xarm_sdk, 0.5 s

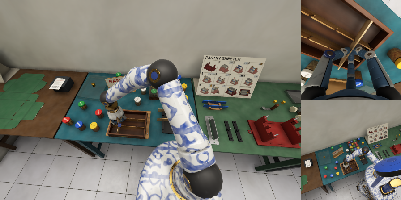R 360 385 58, 2 -2 -100, 1 100 -2, 0, tips 0 -9 146, 5 4 145, -5 4 146. Base. Camera 12 157 795, 58 5 -81, 8 -100 0
arm.set_servo_cartesian([359.9, 384.6, 57.6, -179.0, 1.1, 179.6])
arm.set_gripper_position(0)
arm.move_thumb(0.0, -9.0, 145.9)
arm.move_index(5.2, 3.9, 145.5)
arm.move_middle(-4.9, 3.9, 145.5)
base.move(0.0, 0.0, 0.0)

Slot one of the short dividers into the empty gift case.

arm.set_servo_cartesian([360.3, 385.4, 38.2, -179.0, 1.2, 179.6])
arm.move_thumb(0.0, -8.0, 145.9)
arm.move_index(4.1, 3.8, 145.4)
arm.move_middle(-3.9, 3.9, 145.5)
base.move(0.1, 0.0, 0.0)
